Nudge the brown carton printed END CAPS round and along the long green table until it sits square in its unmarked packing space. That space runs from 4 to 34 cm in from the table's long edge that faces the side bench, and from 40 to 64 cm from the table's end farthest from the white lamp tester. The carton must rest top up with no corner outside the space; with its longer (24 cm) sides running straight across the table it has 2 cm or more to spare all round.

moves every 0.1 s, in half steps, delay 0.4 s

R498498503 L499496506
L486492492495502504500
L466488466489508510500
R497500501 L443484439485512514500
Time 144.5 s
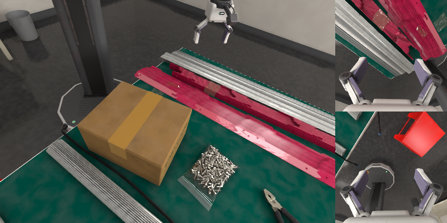C550 R365566299500600500401500483096e354465362 L547581404500600500401500483096e556493475

L427484418486514513500
L421486405491514507500
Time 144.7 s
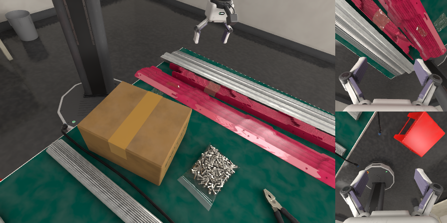C550 R365566299500600500401500483096e354465362 L547581404500600500401500483096e556493475

L419490401497514501500
L420492402498514496500
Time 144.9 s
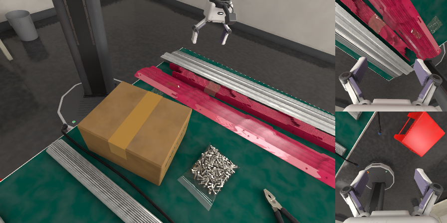C550 R365565299500600500401500483096e354465362 L543580400496600496401495486096e555486470

L419492404497514494500
L418492406498514492500
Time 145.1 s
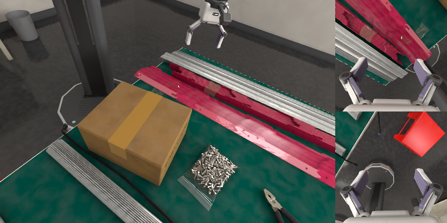C550 R365566299500600500401500483096e354465362 L536579391492599492401491491096e551472456

L418492406499514490500
L418492403496514491500
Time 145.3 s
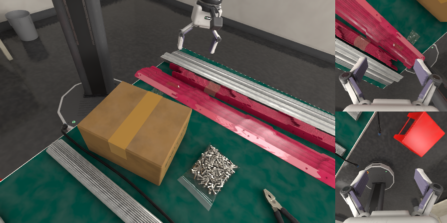C550 R365566299500600500401500483096e354465362 L529579381492599493400492496096e542462436

L418494403496514491500
L419496404495514493500
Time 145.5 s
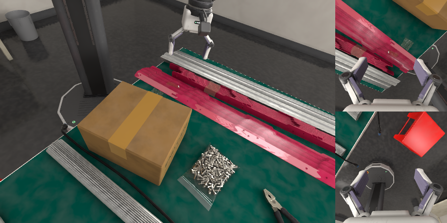C550 R365566299500600500401500483096e354465362 L523578374494600493400494499096e530457420

L419498404494514494500
L421500405494514499500
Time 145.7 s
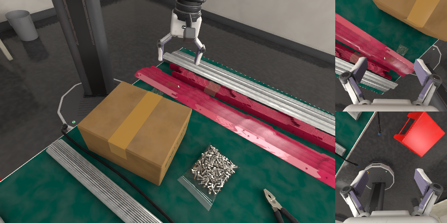C550 R365566299500600500401500483096e354464362 L514578362498600494400499505096e516454407

L421504405495514501500
L419508404495516504500
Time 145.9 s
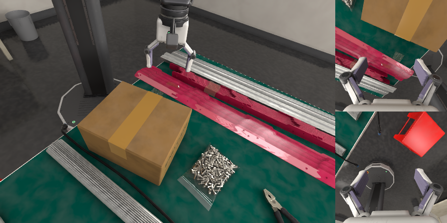C550 R365566299500600500401500483096e354464362 L506577353502600493400502510096e504454398

L419510404494518506500
L419516404494518506500
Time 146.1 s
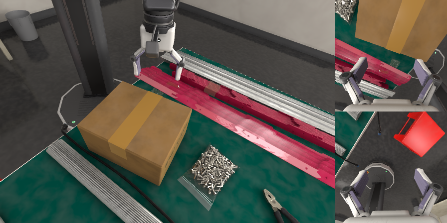C550 R365566299500600500401500483096e354464362 L501577345503600492401504513096e492456391

L421520405493518508500
L423528406491518507500
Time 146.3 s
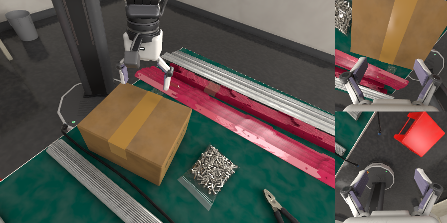C550 R365566299500600500401500483096e354464362 L492578334503600491402505519096e483459387

L426536408491518507500
L432552418490518506500
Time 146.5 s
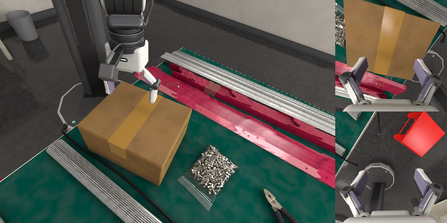C550 R365566299500600500401500483096e354464362 L484580324501599490403503524096e476464383

L443568432489516507500
L458576452489510507500
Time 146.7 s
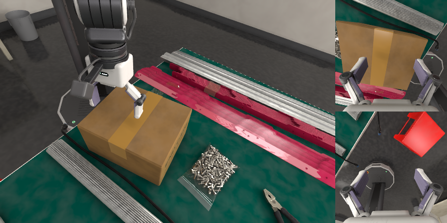C550 R365566299500600500401500483096e354464363 L476582315498599488405502530096e471472380

L476572474493506505500
L489552491494504503500
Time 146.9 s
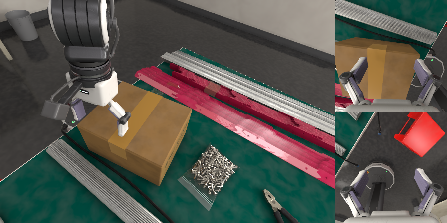C550 R365566299500600500401500483096e354464363 L471585308497599487406501534096e467481377

L497526501
hold
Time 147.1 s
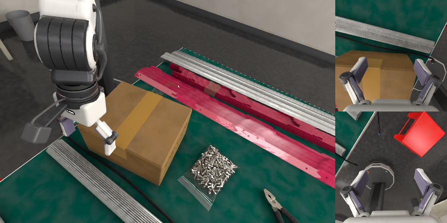C550 R365566299500600500401500483096e354464363 L464593299493599484408500540096e465494376

hold
hold
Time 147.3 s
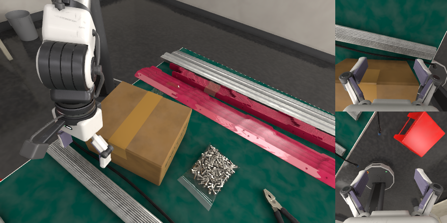C550 R365566299500600500401500483096e354464363 L462600297492598483409500542096e465506376

hold
hold
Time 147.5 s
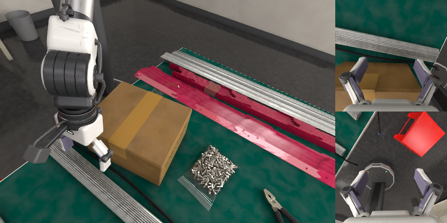C550 R365566299500600500401500483096e354464363 L462602296491598481409500542096e465511377

L500496507
L501494510
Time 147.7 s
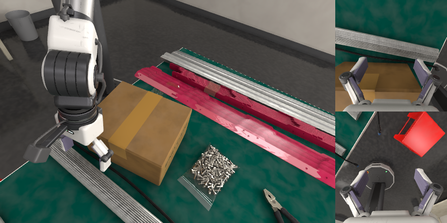C550 R365566299500600500401500483096e354464363 L462602296491598481409500542096e465511377

hold
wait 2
L508498521
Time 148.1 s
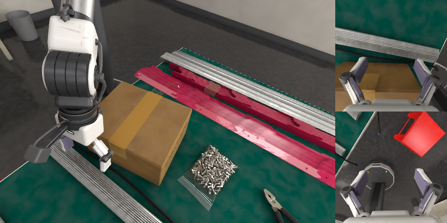C550 R365566299500600500401500483096e354464363 L462602296491598481409500542096e465510377

L514498536
L518496545
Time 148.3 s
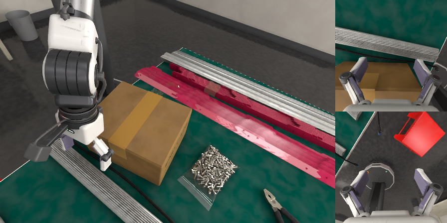C550 R365566299500600500401500483096e354464363 L462602297491598481409500542096e465509376

L516496544500502500500
L511496544500506500500
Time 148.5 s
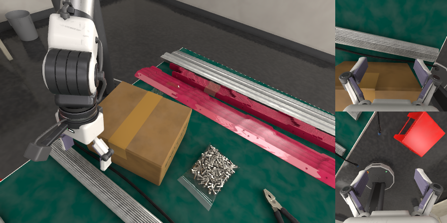C550 R365566299500600500401500483096e354464363 L462602297491598481409500542096e465509376

L506496545500510500500
L507500551503510499500
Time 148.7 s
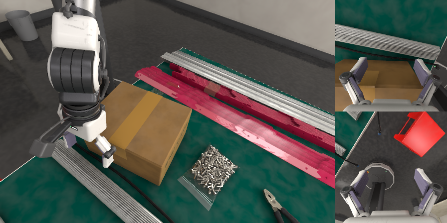C550 R365566299500600500401500483096e354464363 L463602299491598481409500542096e465504376

R501496505 L510500554503510499500
L512500555502510501500
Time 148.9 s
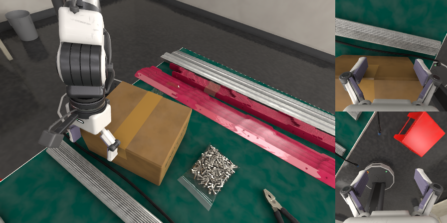C550 R365566299500600500401500483096e354464363 L465602303491598480410500543096e466498376

R504496505 L515500557499510502500
L517500554499510502500
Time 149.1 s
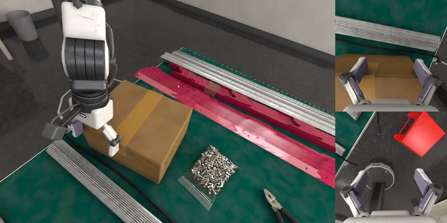C550 R365566299500600500401500483096e354464363 L465601305491598480410500545096e466494376

L515500550502508501500
L513502545503508502500
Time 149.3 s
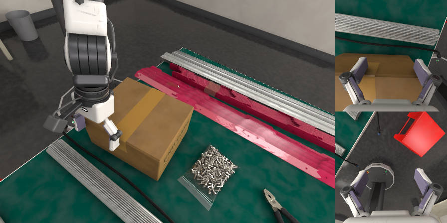C550 R364566299500600500401500483096e354464363 L465601310491598482413501549096e467490376

L512502539502506501500
R502496504 L509502528
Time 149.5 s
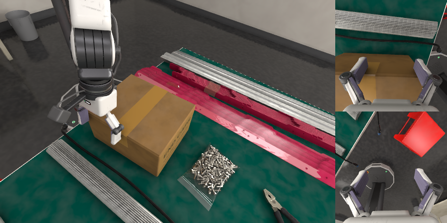C550 R364566299500600500401500483096e354464363 L466600315490598482415501552096e467486377

hold
hold
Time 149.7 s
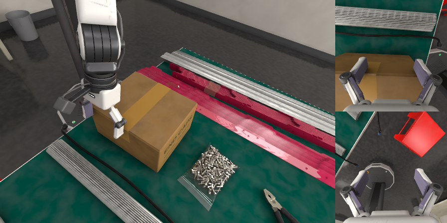C550 R365566299500600500401500483096e354464363 L467600319489598482417501555096e468483377

L502502508501498503500
hold
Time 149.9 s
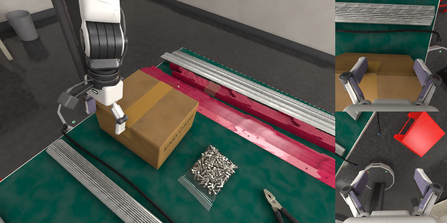C550 R365566299500600500401500483096e354464362 L468600322489598483418501557096e469482377

R501498503 L501502505
R502498504
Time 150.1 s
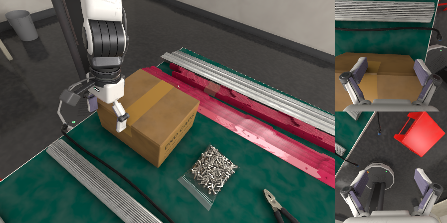C550 R365566299500600500401500483096e354464363 L468600323489598482419501558096e469481378

L497490498
L483470485499500502500
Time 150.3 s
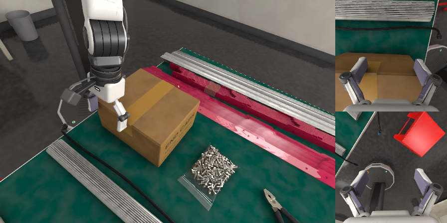C550 R365566299500600500401500483096e354464363 L468600324489598482419501558096e469481378

L472444472
L466424464
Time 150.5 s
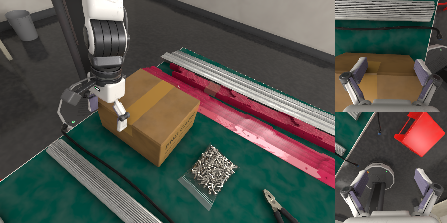C550 R365566299500600500401500483096e354464362 L468600324489598482419501558096e469481378

L466414459
L469412458
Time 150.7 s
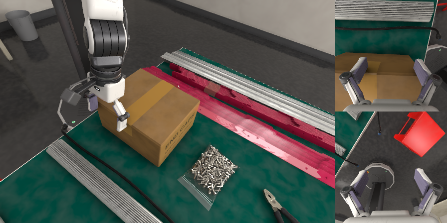C550 R365566299500600500401500483096e354464363 L468599323488598483419501558096e469481378

L475418464500500500500
L480432474
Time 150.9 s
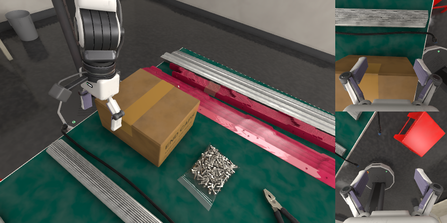C550 R365566299500600500401500483096e354464363 L465593320488598482419501558096e467478378

L486456485
L494476494500500500500
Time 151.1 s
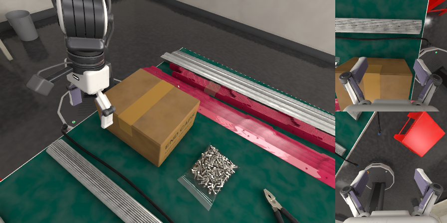C550 R365566299500600500401500483096e354464363 L462585316488598482419501558096e464474379

hold
hold
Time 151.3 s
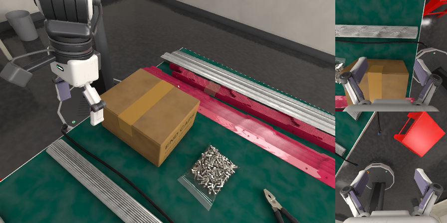C550 R365566299500600500401500483096e354464363 L459577312489598482419501558096e462470380

L501500503
hold
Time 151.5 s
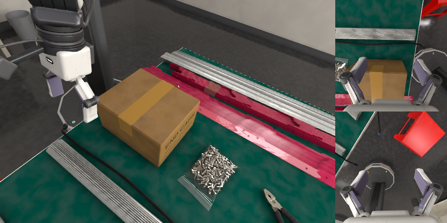C550 R365566299500600500401500483096e354464362 L458573311488598482419501558096e460468381

hold
L500500500
hold
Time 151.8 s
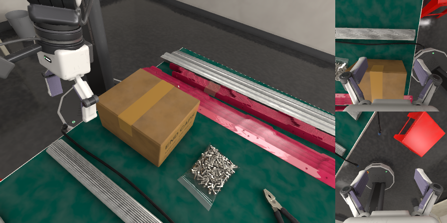C550 R365566299500600500401500483096e354464362 L458573311489598482419501558096e460468381

hold
hold
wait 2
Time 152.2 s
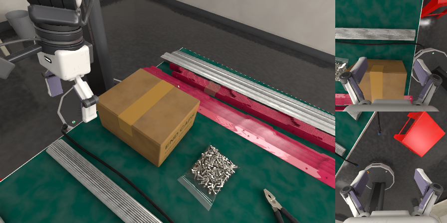C550 R365566299500600500401500483096e354464363 L458573310489598482419501558096e460468381

hold
hold
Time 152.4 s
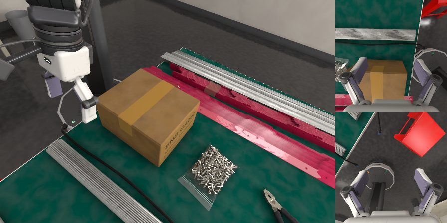C550 R365566299500600500401500483096e354464363 L458573310489598482419501558096e460469381

hold
hold
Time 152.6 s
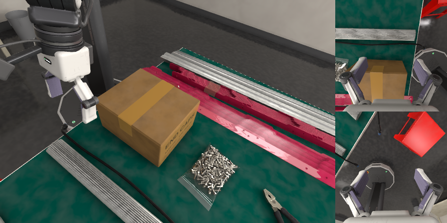C550 R365566299500600500401500483096e354464363 L458573310489598482419501558096e460468381

hold
hold
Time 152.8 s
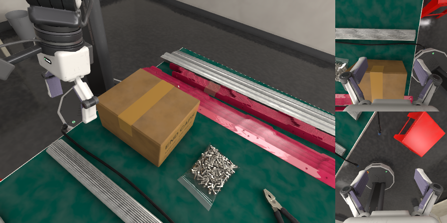C550 R365566299500600500401500483096e354464363 L458573310489598482419501558096e460468381

hold
hold
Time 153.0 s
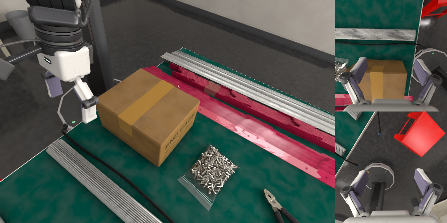C550 R365566299500600500401500483096e354464363 L458573310489598482419501558096e460468381

done
